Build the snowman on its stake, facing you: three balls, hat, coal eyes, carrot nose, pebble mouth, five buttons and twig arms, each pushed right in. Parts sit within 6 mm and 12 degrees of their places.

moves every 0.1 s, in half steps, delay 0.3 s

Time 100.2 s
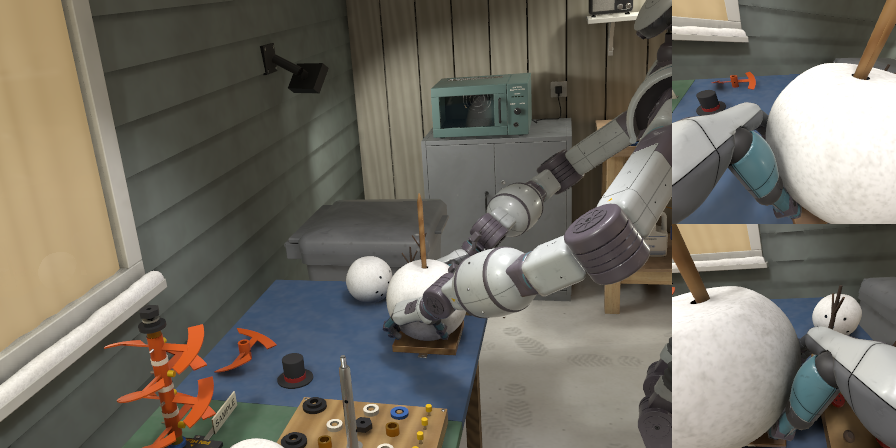C519 R548720702474584451414503550102t516497653i526622653m506617654e666661799 L531721663523583551593497464106t516507652i527377654m506383654e610624548

Lt503494501m500502500
Lt503499500i502502500
Lt503501500
Lt503502500i501500499
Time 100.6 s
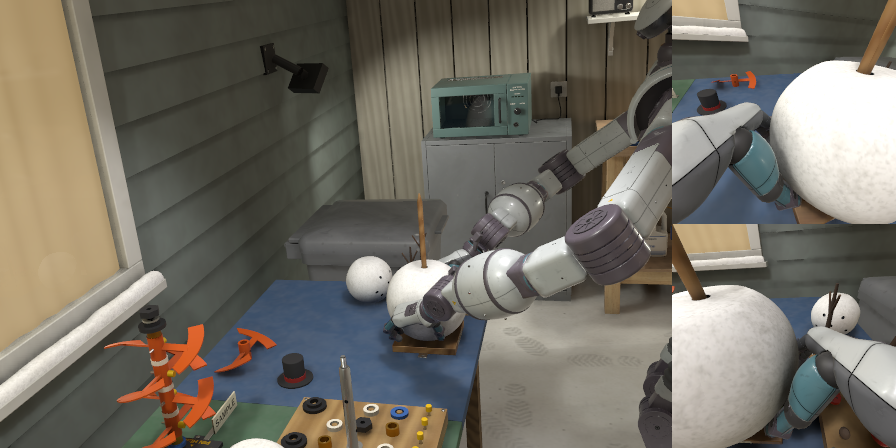C519 R549720703475584452414503550101t520498653i527621654m506617654e666661799 L531722662522583551593497463088t518494654i528387656m506386654e610625548

R498492493501496501500 L501496501t502503500
R496492493501494501500 L504496498499496501500i501499500
R494492492501492501500
R497492492 L503496497t502501500i501500500
hold
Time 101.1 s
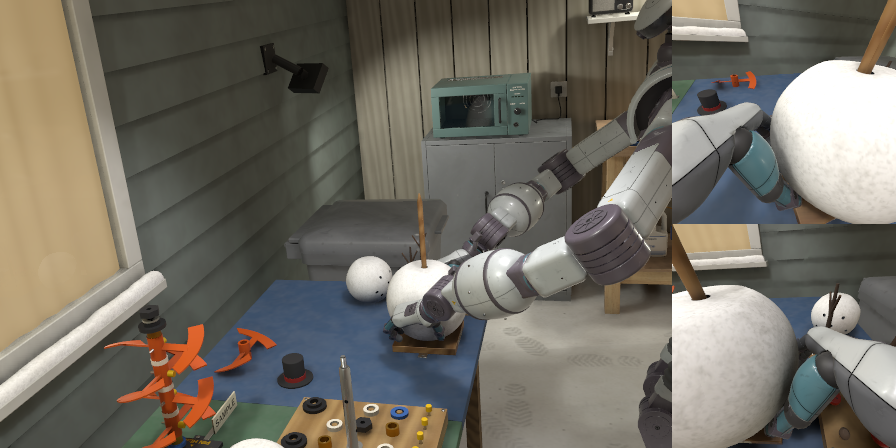C519 R549720704475584451413503549101t520498653i527621654m506617654e666660799 L531722662522584550593497464091t520497654i529386655m506386655e610624547

Lm500499500
Lt500501499
hold
R501494496e496494504 L499498499
R504494498e499492507 L497500494t500503500i501497500m500497500
R506496505t502500500m500501500 L495502487m500496500
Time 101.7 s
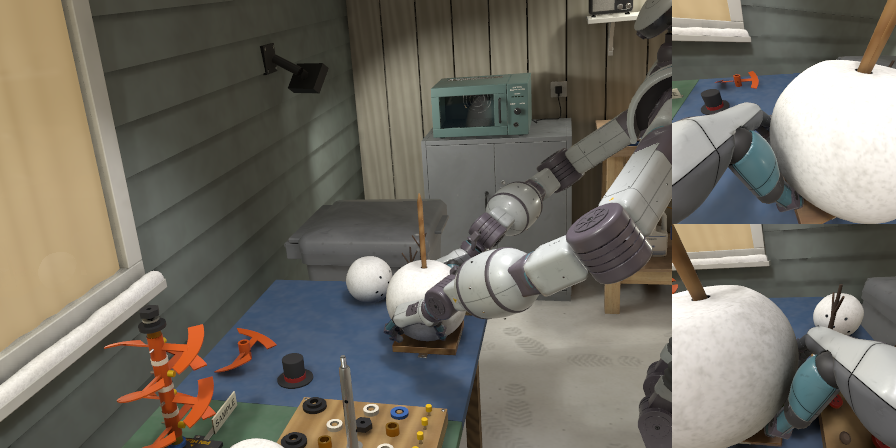C519 R548720703476584451412503548101t520498653i527621654m506617654e665660799 L531721661521584550594497465093t521499653i529385655m506385654e610624547

R507498510t501499500i502499501m500502500 L494504483t500501500i501499500m500498500
R509502514t500494500i502504500m500506500 L492506479t500503500i500497500m500497500
R509504517t500494500i501506500m500506500 L491504480t501506500i500494500m500494500
R505502515t500495500i500504500 L493500487500498500500t500507500i500493500
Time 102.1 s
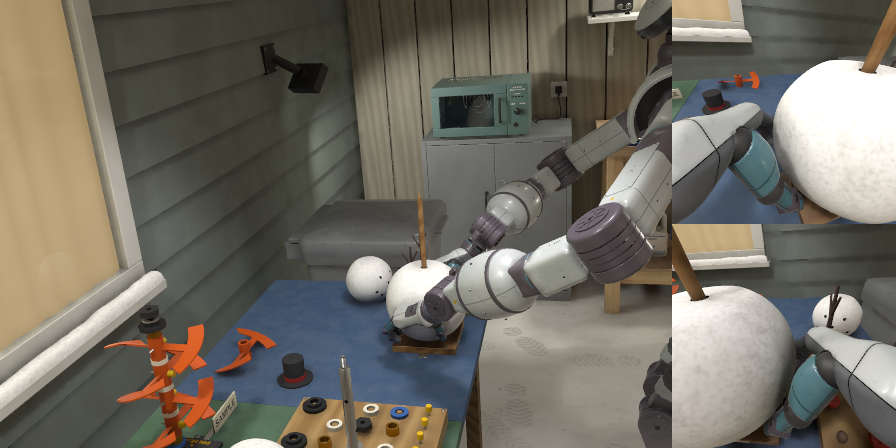C519 R549720705476584451412503547100t521498653i529619654m506618654e666659801 L530722659521584550594498465099t521501653i530383655m506382655e610624547

Lm500495500
Lm500498500
hold
hold
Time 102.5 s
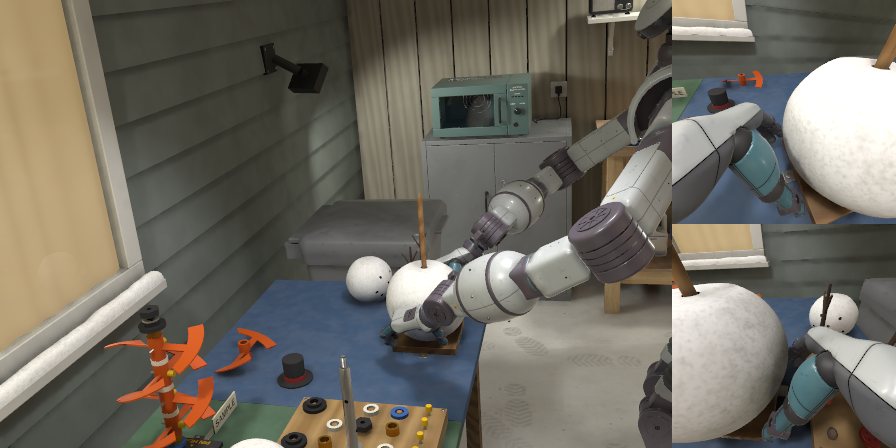C519 R551721707476584451412502547112t521492653i530624655m506624654e668659803 L529723657521584551594498466112t521508653i530376655m506377655e611623546

hold
hold
R500496500
L499498499
R499498499
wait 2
